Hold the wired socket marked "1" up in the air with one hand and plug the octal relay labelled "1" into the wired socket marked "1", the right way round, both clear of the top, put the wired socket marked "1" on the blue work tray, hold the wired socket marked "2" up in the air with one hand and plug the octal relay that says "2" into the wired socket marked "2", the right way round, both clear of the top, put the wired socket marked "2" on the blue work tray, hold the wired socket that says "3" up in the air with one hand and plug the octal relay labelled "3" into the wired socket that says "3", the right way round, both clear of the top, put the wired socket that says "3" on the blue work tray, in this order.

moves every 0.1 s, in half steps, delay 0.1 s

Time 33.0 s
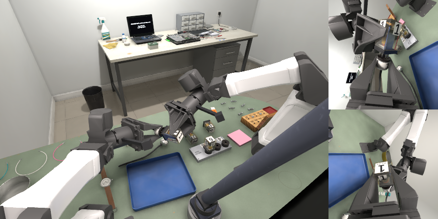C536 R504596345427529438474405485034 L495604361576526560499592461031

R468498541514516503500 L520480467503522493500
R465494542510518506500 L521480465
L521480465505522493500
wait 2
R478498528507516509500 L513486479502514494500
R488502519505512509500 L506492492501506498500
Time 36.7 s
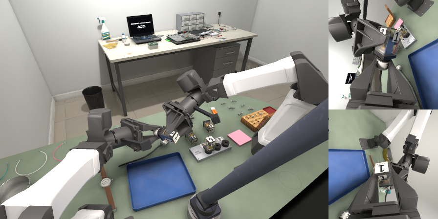C536 R501598347422532446473405484034 L496603359578525557499592461031

R386504700552600526500 L566420317508612460500
R381516706554594520500 L558420321508616460500
R376510708553590519500 L556422320508618460500
R374492708554590522500 L556422320505614461500
R374482701552598526500 L559420319504608463500
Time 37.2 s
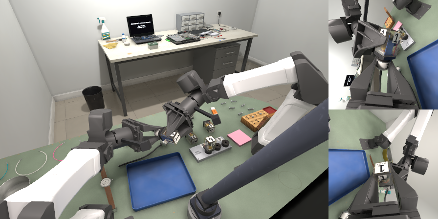C536 R501600348425532442472405484034 L496604359580526554498592460031

R378474697552606532500 L564422317503602462500
R380478697555606534500 L563420314503606460500
R384486699 L562424311503612460500
R383488701556600532500
L560424313501612460500
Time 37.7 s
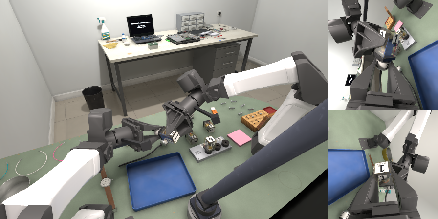C536 R501599348423532444472405484034 L496604359579525556498592461031

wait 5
R393492670548586526500 L557432340502596464500
R404496644541574521500 L554442364501584470500
R409498633538570518500 L550446372502578473500
R414500625536564517500 L549450380502572475500
R431502599529552514500 L542458403502558479500
R449502572522538509500 L533470429502544484500
R467500545515524506500 L523480455502528490500
R485500522507512503500 L511488479500514494500
R497500507504504502500 L504494491501506498500
R510498497501496498500 L496500500500498500500
R524498484495488496500 L485506515500488504500
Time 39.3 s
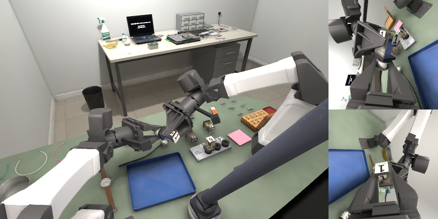C536 R501597346424529442474404486034 L495604361577526558498592461031

R536496471492480494500 L476514527499480508500
R538496470490478492500 L475514529499480508500
hold
hold
R539500473
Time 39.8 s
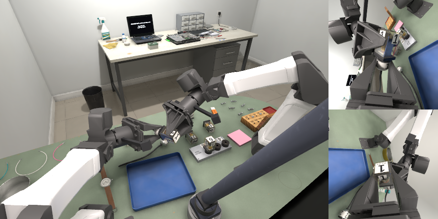C536 R501596346425529441475404485034 L495604361576526559498593462031

R536498476490482492500 L478514523
R518494488494490498500 L488508513498490504500
R501488498499498502500 L500502500500500500521
R499486497498498504500 L503500499500502500500
R498484499
L499502502
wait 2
L498500499
L489494491
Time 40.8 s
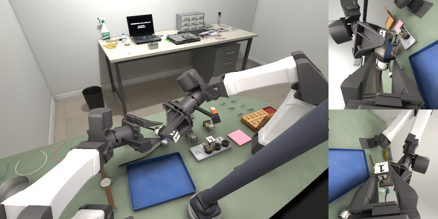C536 R501597346425530441474405484034 L495604361577525558498593463052

L477488482502502501500
L463482474
R497488497500498504500 L455476473
R494512489507496499500 L451468487503502508500
R490542483515494491500 L455462503502506516500
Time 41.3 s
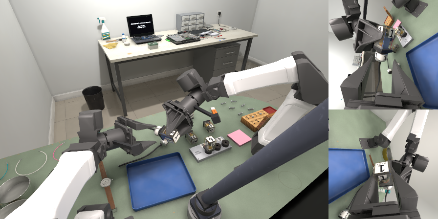C536 R501597346425530441474405484034 L488602357577527558497592462052

R491566475523490486500 L466460514506514522500
R494572472530486484500 L477468519511522522508
R499568476534484486500 L490484524514528523500
R502560479534482490500 L498498532514528523500
R502548484533480492500 L503510540516528524500
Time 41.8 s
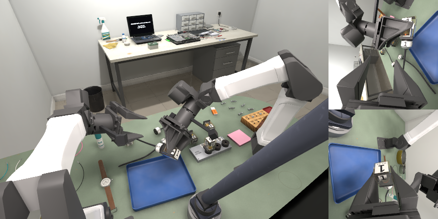C536 R501616340437554444463416461034 L481597361578538549474592471060

R503538486535478495500 L503520546517528527500
R501526492533478498500 L495530554516524528500
R499518493534478501500 L486536559518520531500
R493508497535478504500 L481542561516518535500
R487496499534476505500 L478542560515518537500
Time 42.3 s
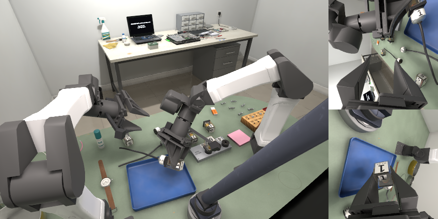C536 R503625338449572452468433433034 L480603373577549540449586492060

R481484503533478509500 L479544556514518534500
R478476506532478511500 L484546556514518534500
R477470510533478514500 L489546558516518535500
R477472514533478514500 L493542560518518535500
R483488515533478509500 L496542563520520536500
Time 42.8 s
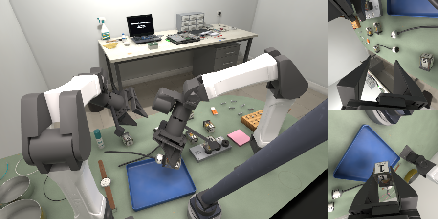C536 R500622340452581465486454412034 L476613387567565537428568512060

R491512516533482503500 L498544562518522535500
R498546521534484497500 L501546561519522534500
R500568526531486493500 L506546559519522534500
R501578529527490492500 L512544555517522533500
R499576528526492494500 L517540554517524533500
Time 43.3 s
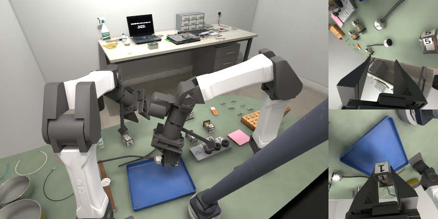C536 R500631345458589482498479402034 L477623400553576536416543533060

R496568524524492495500 L516536550516522528500
R495560522521490496500 L516532545514518525500
R494552521519492497500 L513524536511514520500
R492544519516494498500 L512518529509510515500
R491536516513494499500 L505510519
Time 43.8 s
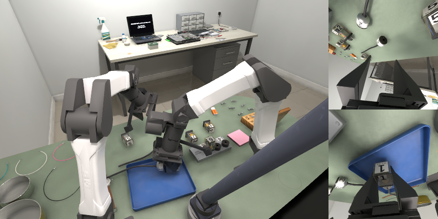C536 R500646351465594495502496400034 L480630408543582537416522549060

R493528512511494500518 L502506516
R495518507508496501500
hold
hold
hold
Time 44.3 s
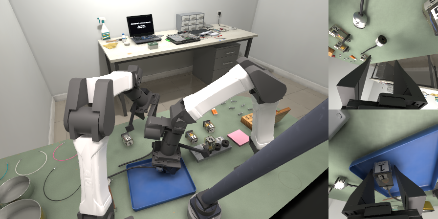C536 R499648353464593500505501400052 L481631409542583537416521550060

hold
R499470508502508501500
R498428521501518503500
R504404547502522505500
R510408582503524508508
R514436609505528513500
R514464625508528516500
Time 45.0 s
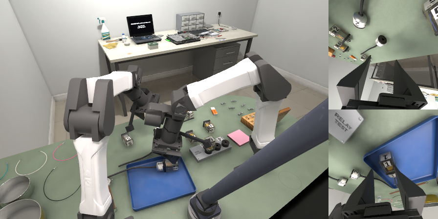C536 R502635364464593506490502401060 L481631409542583537416521550060

R517478628511528520500
R522482626512526522500
R528478622514526525500
R532472617515526526500
R533470604516522524500
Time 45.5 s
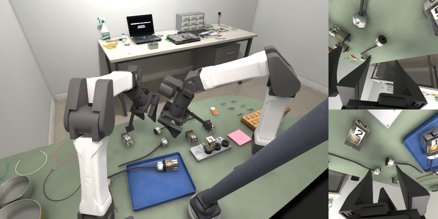C536 R507630395453585524466507406060 L481631409542583537416521550060

R532470591515518521500
R526474569512514518500
R518478546509510515500
R509486525
R503492510
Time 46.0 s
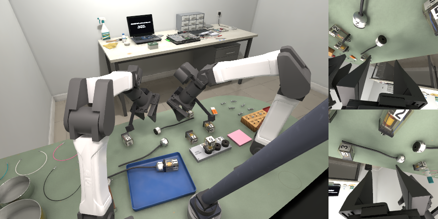C536 R514624413447575539452511413060 L481631409542583537416521550060

hold
hold
R503500493497506497500 L500502506502502501500
R509508484489514491500 L499502502500500500500
R514512477484522487500 L502502501
R511512474481524488500 L502502501500502500496
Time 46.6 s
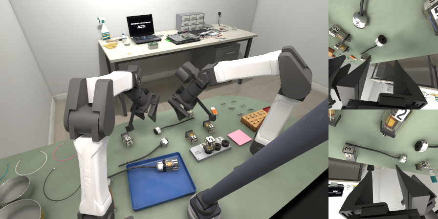C536 R515626411452579538447508416060 L481631409543583537416521550060

R514514471479524487500
R516516472477526486500
R516516472477526488500
R514516471477526488500
R513512473477526488500 L501500498501502503500
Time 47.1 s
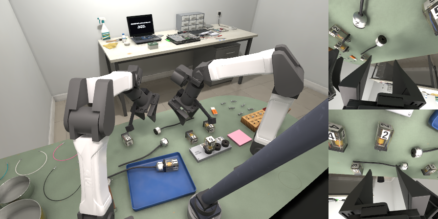C536 R519630404466589531431499428060 L481631409543583537416521550056

R514508477477526486500 L500500494502504505500
R513506479477526486500 L504504476504510510500
R513510479477526486500 L515506454505518515500
R513516479476526486500 L536504439507524516500
R515522478476526486500 L554500438508526516500
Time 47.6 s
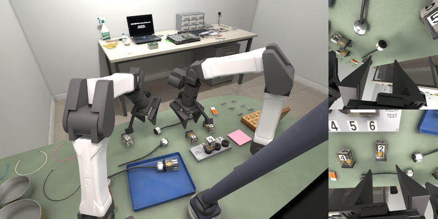C536 R522633398483597518415495447060 L484634401540586533420514558056

R520528478477524486500 L557510446510524517500
R522530477480520485500 L549522460508520516500
R519528480483516489500 L538524470507514514500
R518526483487512490500 L528518479506510511500
R514518486490508492500 L515506489
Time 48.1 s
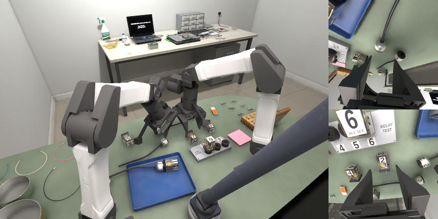C536 R525638394491599508409495460060 L495639392535589531428504570056

L506498496
hold
hold
R502528496496502498500 L499520502502502501500
R496548498499502502500 L497544503498502499500
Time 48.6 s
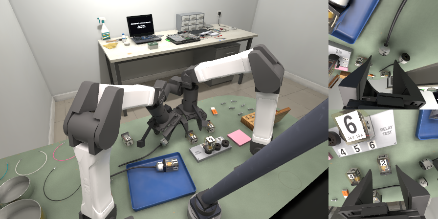C536 R525639394492599507408495461060 L496641391534589530429503571056

R496558498498504504500 L498554504
R498556499 L498556504
R497546497 L498548499497502501500
R500536496 L497540497
R500524496 L498528499
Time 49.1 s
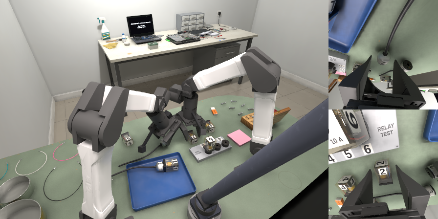C536 R525649394490599508408494462060 L496649391534589530430503571056

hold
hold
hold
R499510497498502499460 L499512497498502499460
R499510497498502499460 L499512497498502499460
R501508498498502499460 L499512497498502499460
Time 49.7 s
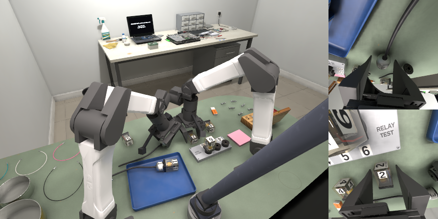C536 R525651394491599508408494462042 L496650391534589530430503571036

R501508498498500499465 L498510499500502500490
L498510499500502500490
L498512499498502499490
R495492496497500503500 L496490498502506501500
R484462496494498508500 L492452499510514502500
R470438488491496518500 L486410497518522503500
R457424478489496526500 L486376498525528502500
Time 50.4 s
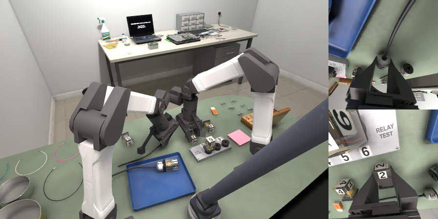C536 R524648393489599504408492462034 L495647390534589529434501575031

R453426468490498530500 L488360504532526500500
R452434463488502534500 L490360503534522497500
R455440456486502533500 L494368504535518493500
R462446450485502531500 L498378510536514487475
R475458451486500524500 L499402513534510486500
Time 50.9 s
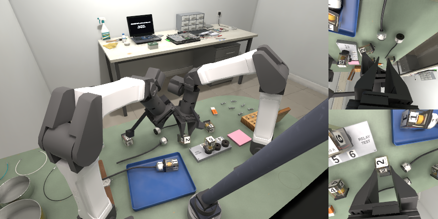C536 R513633384465593495413465465034 L493616391543578545449480583007

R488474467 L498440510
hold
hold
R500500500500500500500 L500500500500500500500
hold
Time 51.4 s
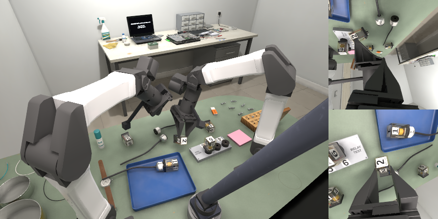C536 R512631381461592491414461466034 L492610392546573550449475583000

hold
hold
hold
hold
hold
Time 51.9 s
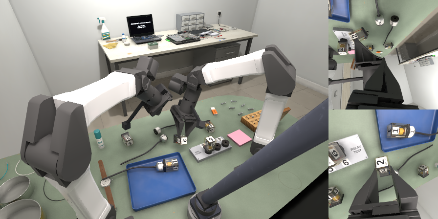C536 R512631381461592491414461466034 L492610392546573550449475583000

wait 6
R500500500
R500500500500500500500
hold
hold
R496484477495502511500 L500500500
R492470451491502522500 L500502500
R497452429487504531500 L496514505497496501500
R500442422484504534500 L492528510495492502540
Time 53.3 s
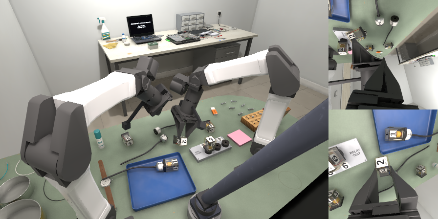C536 R511629376455589489417454469034 L492610392546573550449475583000

R503436424483504536500 L487550510486488503540
R505440429483504536500 L483570510480482502540
R508446438484504534500 L487576512474478500521
R507454447484502533500 L497572512473476498500
R504462458487502527500 L510572517472476499500
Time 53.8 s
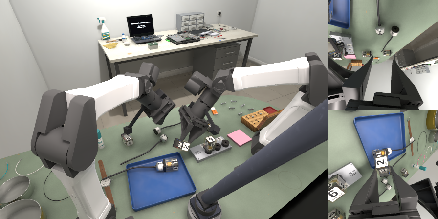C536 R513616359432571483432430481034 L491624393540581543439489578049

R505468467489500521500 L520568525471476503500
R503476477491498516500 L522562526474478505500
R500482485 L524554514479482504500
R496486490 L521544502486486503500
L515534500490490503500
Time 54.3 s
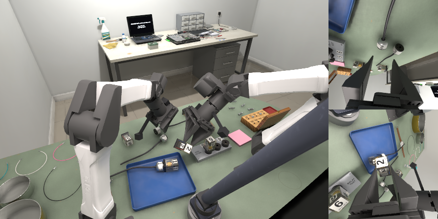C536 R515613355427565481436424485034 L495637397533588533428501569049

R497486492 L508520501493494501500
hold
L503506503
hold
L501508503
L500524500499500502500
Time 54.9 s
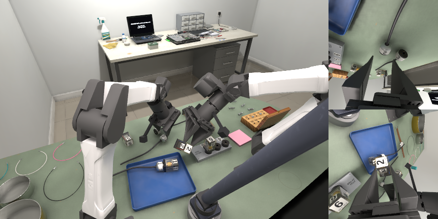C536 R515613355427565481436424485034 L496640397532590531426503567049

L498544499500502500500
L494556498498502499500
L495558496
L495550496
L494540498
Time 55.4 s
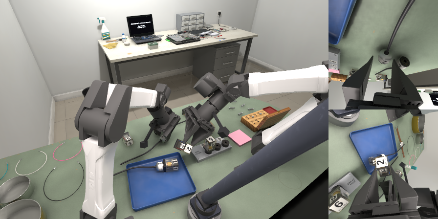C536 R515613355427565481436424485034 L496649397533589531426503567049

hold
hold
L496514498
hold
L496514498498502499460
L498514499498502499460
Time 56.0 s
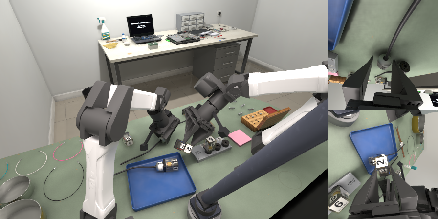C536 R515613355427565481436424485034 L496650397533589531426503567035

L499514497497502501465
hold
R495484491496496509500 L498506499499502502500
R491468479492494514500 L509468504507510503500
R489450463485490522500 L518426509515518506500
R490422451477486530500 L531386515521524506500
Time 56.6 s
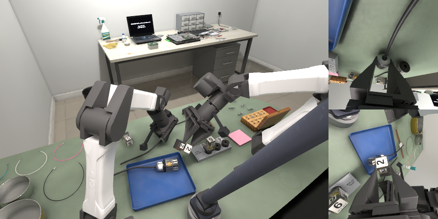C536 R514611353425563478439422486034 L497649397532589531429502570031

R490400444475482535500 L539364520529526503500
R496388440472480536500 L546356521532526496500
R500380442471480538500 L546362521532526490500
R509370447471480540500 L542378524535524484500
R516366457473480541500 L537394526536520480500
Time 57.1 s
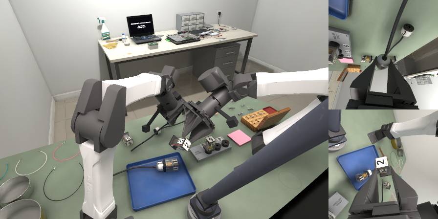C536 R513592342418538458459409498034 L506622401541581541444487582031

R523368466473480539500 L528412522537518478500
R524378473474482537500 L520422519540518477500
R518398482479484530500 L513430512539520479500
R512420492482486523500 L505438509539518479500
R507440499486488518500 L500442506540516482500
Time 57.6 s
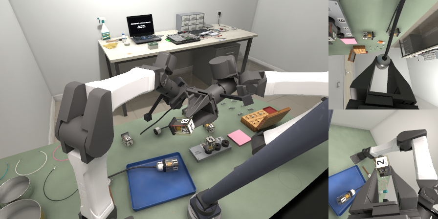C536 R516569336419509443480403514034 L511605406561557555453471583031

R504454500492492514500 L498448499540516482500
R504466500 L498448495542518483500
R504476502499498508500 L497448490541518484500
R502478501 L498446484542518487500
L496446479542518487500
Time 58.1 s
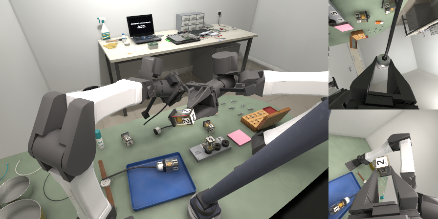C536 R516565336420504440483403517034 L511596405573534559458455579031

L492450473542518487500
L491452468544518488500
L490454461543518490500
L490454457542518491500
L490458451544518494500
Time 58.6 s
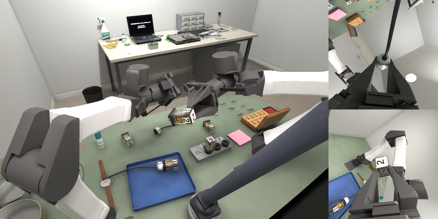C536 R516565336420504440483403517034 L509587397584507554464434566031

L490460446545518495500
L489466442545516497500
L488468439545516497500
L488472435544516499500
L485478431544516499500
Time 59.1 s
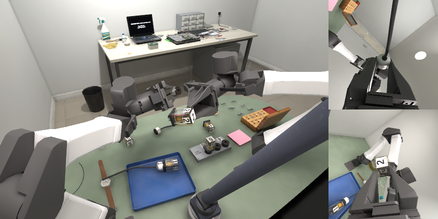C536 R516565336420504440483403517034 L507581386590489542468418548031

L485484425545516501500
L486490423544516503500
L489492426542514504500
L491494433535510504500
L492496445529508503500
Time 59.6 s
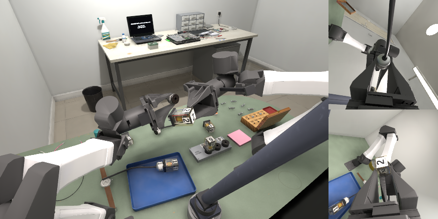C536 R516565336420504440483403517034 L504580369594480526473407524031

L494498461523506503500
L496500477
hold
hold
L499496493
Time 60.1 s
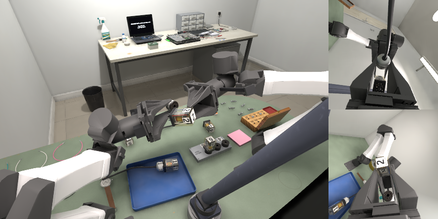C536 R516565336420504440483403517034 L504580363595478521475405516031

hold
L499498493506500500500
hold
R503486499500500504500
R509508499503506497500 L498496495
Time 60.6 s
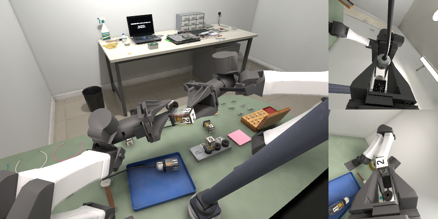C536 R516565336420504440482403517034 L504580363595478521475405516031

R517538501508512486500
R524560504513516479500
R527576509516520476500
R524580516521520474500
R522576520523518475500
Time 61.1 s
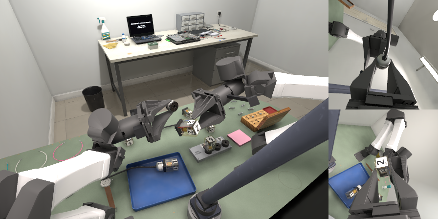C536 R520579338415524454468406511034 L504580363595478521475405516031

R518560525526518478500
R518546529529518482500
R514542534529516482500
R508538538529516482500
R504534543531516482500
